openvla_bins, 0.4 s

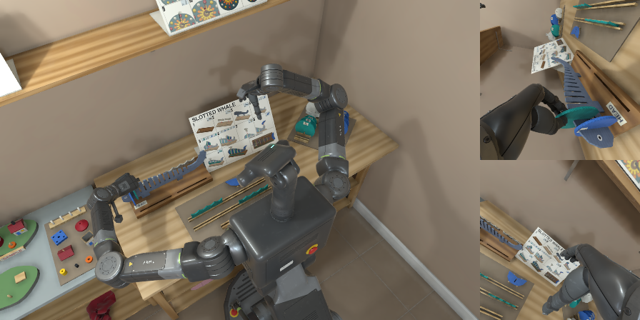R 39 -195 1222, 5 62 79, -53 -65 54, 96, tips 15 -12 123, 21 106 124, 4 106 125, -13 107 122, -28 104 102. L -472 112 1435, -23 2 97, -84 50 -21, 1, tips 15 -37 124, 24 -52 126, 6 -54 125, -10 -43 56, -22 -42 51. Base. Camera 1360, -4 -62 -79

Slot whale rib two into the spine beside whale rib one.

128 128 128 128 128 128 255 128 128 128 128 128 128 128 128 128 128 128 128 128 128 128 127 139 147 122 131 126 0 128 128 128 128 128 128 128 128 128 128 128 128 128 128 128 128 128 128
